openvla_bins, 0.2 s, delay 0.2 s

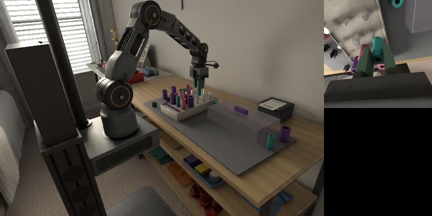R 199 -121 1025, 9 90 43, 45 34 -82, 22. Base. Camera 510, -8 -90 -43

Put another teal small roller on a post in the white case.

128 130 130 128 128 128 44 128 128 128
